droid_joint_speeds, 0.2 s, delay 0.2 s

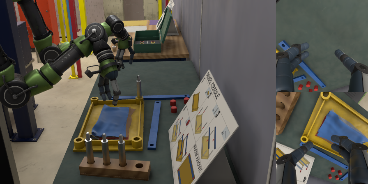R joints -26 9 114 -42 -108 -119, 488 -101 183, 0 0 -100, -59 81 0, 42, tips 0 -30 145, 12 29 147, -12 29 147. L joints 26 7 108 -19 -79 -152, 490 456 132, 0 -1 -100, 56 83 -1, 60, tips 0 39 145, 12 -38 146, -12 -38 147. Torso joints 717. Base. Camera 671 -1145 668, -7 91 -40, 100 6 -4

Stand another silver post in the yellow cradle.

[0.35, -0.16, 0.19, 0.00, 0.02, -0.08, 0.67, 0.000, 0.000, 0.000, 0.000, 0.000, 0.000, 0.000, 0.000, 0.000, 0.00, 0.00, 0.00, 0.00, 0.00, 0.00, 0.52, 0.000, 0.000, 0.000, 0.000, 0.000, 0.000, 0.000, 0.000, 0.000, 0.000, 0.000, 0.000, 0.00]
